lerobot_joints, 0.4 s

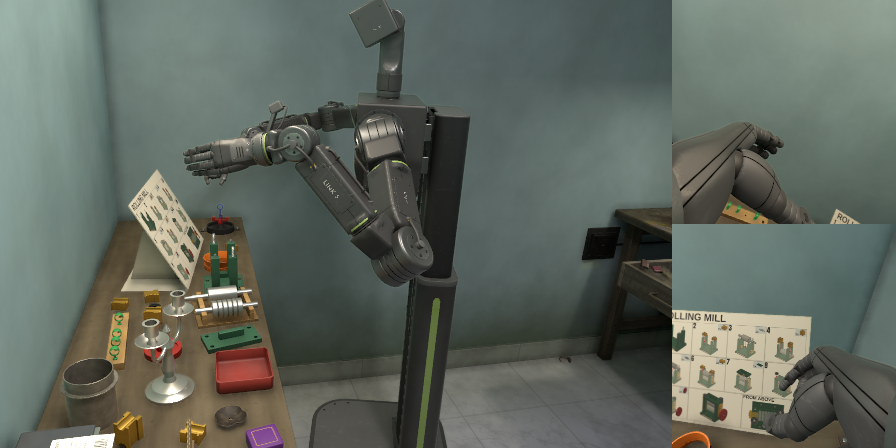R joints 70 67 -85 96 93 -28 38, 575 -250 218, 2 64 -77, 100 -4 -1, 18, tips 12 18 104, 13 60 105, 5 37 62, -8 34 56, -18 33 50. L joints -19 49 54 138 71 -60 85, 422 353 445, 63 -71 -31, -75 -67 0, 81, tips 13 10 103, 18 -89 104, 3 -89 105, -11 -90 102, -24 -88 86. Torso joints 801. Base. Camera 131 1436 689, 3 -94 -33, -100 -4 5
{"right_j1.pos": 70.5, "right_j2.pos": 66.5, "right_j3.pos": -84.6, "right_j4.pos": 96.4, "right_j5.pos": 93.3, "right_j6.pos": -27.8, "right_j7.pos": 38.1, "right_grip.pos": 23, "right_thumb_x.pos": 12.4, "right_thumb_y.pos": 17.7, "right_thumb_z.pos": 104.5, "right_index_x.pos": 12.9, "right_index_y.pos": 60.5, "right_index_z.pos": 105.4, "right_middle_x.pos": 5.0, "right_middle_y.pos": 36.8, "right_middle_z.pos": 62.0, "right_ring_x.pos": -8.1, "right_ring_y.pos": 33.5, "right_ring_z.pos": 55.6, "right_little_x.pos": -18.1, "right_little_y.pos": 33.1, "right_little_z.pos": 50.1, "left_j1.pos": -19.4, "left_j2.pos": 49.5, "left_j3.pos": 54.1, "left_j4.pos": 138.0, "left_j5.pos": 71.3, "left_j6.pos": -60.4, "left_j7.pos": 85.4, "left_grip.pos": 100, "left_thumb_x.pos": 12.6, "left_thumb_y.pos": 10.3, "left_thumb_z.pos": 103.3, "left_index_x.pos": 17.8, "left_index_y.pos": -89.0, "left_index_z.pos": 104.3, "left_middle_x.pos": 3.3, "left_middle_y.pos": -89.5, "left_middle_z.pos": 105.3, "left_ring_x.pos": -10.6, "left_ring_y.pos": -90.1, "left_ring_z.pos": 102.1, "left_little_x.pos": -23.7, "left_little_y.pos": -87.9, "left_little_z.pos": 85.7, "t1.pos": 800.7, "forward.pos": 0.0, "left.pos": 0.0, "turn_left.pos": 0.0}

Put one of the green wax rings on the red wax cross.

{"right_j1.pos": 70.5, "right_j2.pos": 66.8, "right_j3.pos": -84.6, "right_j4.pos": 96.7, "right_j5.pos": 93.2, "right_j6.pos": -27.8, "right_j7.pos": 38.2, "right_grip.pos": 22, "right_thumb_x.pos": 12.4, "right_thumb_y.pos": 17.8, "right_thumb_z.pos": 104.5, "right_index_x.pos": 12.4, "right_index_y.pos": 60.6, "right_index_z.pos": 105.4, "right_middle_x.pos": 4.7, "right_middle_y.pos": 37.0, "right_middle_z.pos": 61.7, "right_ring_x.pos": -8.2, "right_ring_y.pos": 34.0, "right_ring_z.pos": 55.2, "right_little_x.pos": -18.0, "right_little_y.pos": 33.0, "right_little_z.pos": 49.4, "left_j1.pos": -19.5, "left_j2.pos": 49.4, "left_j3.pos": 54.4, "left_j4.pos": 138.2, "left_j5.pos": 71.4, "left_j6.pos": -60.6, "left_j7.pos": 85.4, "left_grip.pos": 100, "left_thumb_x.pos": 12.6, "left_thumb_y.pos": 10.3, "left_thumb_z.pos": 103.3, "left_index_x.pos": 17.8, "left_index_y.pos": -89.0, "left_index_z.pos": 104.3, "left_middle_x.pos": 3.3, "left_middle_y.pos": -89.5, "left_middle_z.pos": 105.3, "left_ring_x.pos": -10.6, "left_ring_y.pos": -90.1, "left_ring_z.pos": 102.1, "left_little_x.pos": -23.7, "left_little_y.pos": -87.9, "left_little_z.pos": 85.8, "t1.pos": 800.7, "forward.pos": -24.7, "left.pos": 80.4, "turn_left.pos": 6.3}
